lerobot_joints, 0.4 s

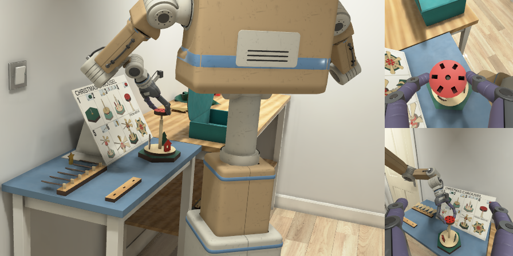R joints 31 38 -14 104 -65 26 139, 400 -112 1252, 12 99 -7, 99 -12 -2, 126, tips 0 -74 146, 0 74 147. L joints 31 33 -36 94 -63 -25 139, 438 148 988, 33 -55 -77, -86 -51 0, 53, tips 0 33 145, 0 -36 146. Torso joints 680. Base. Camera -1459 659 1467, 91 -31 -27, -30 -95 7
{"right_j1.pos": 31.3, "right_j2.pos": 37.8, "right_j3.pos": -13.9, "right_j4.pos": 103.7, "right_j5.pos": -65.0, "right_j6.pos": 25.6, "right_j7.pos": 139.3, "right_grip.pos": 100, "right_thumb_x.pos": 0.0, "right_thumb_y.pos": -74.4, "right_thumb_z.pos": 146.1, "right_index_x.pos": 0.0, "right_index_y.pos": 73.6, "right_index_z.pos": 146.7, "left_j1.pos": 31.1, "left_j2.pos": 33.3, "left_j3.pos": -35.6, "left_j4.pos": 94.1, "left_j5.pos": -63.0, "left_j6.pos": -24.8, "left_j7.pos": 138.5, "left_grip.pos": 42, "left_thumb_x.pos": 0.0, "left_thumb_y.pos": 33.4, "left_thumb_z.pos": 145.5, "left_index_x.pos": 0.0, "left_index_y.pos": -35.8, "left_index_z.pos": 146.2, "t1.pos": 679.7, "forward.pos": 0.0, "left.pos": 0.0, "turn_left.pos": 0.0}

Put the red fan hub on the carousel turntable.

{"right_j1.pos": 31.3, "right_j2.pos": 37.8, "right_j3.pos": -13.9, "right_j4.pos": 103.7, "right_j5.pos": -65.0, "right_j6.pos": 25.6, "right_j7.pos": 139.3, "right_grip.pos": 100, "right_thumb_x.pos": 0.0, "right_thumb_y.pos": -74.4, "right_thumb_z.pos": 146.1, "right_index_x.pos": 0.0, "right_index_y.pos": 73.6, "right_index_z.pos": 146.8, "left_j1.pos": 30.7, "left_j2.pos": 33.1, "left_j3.pos": -35.9, "left_j4.pos": 93.2, "left_j5.pos": -62.2, "left_j6.pos": -24.7, "left_j7.pos": 137.5, "left_grip.pos": 30, "left_thumb_x.pos": 0.0, "left_thumb_y.pos": 5.5, "left_thumb_z.pos": 136.0, "left_index_x.pos": 0.0, "left_index_y.pos": 5.4, "left_index_z.pos": 131.2, "t1.pos": 679.8, "forward.pos": 0.0, "left.pos": 0.2, "turn_left.pos": 0.0}
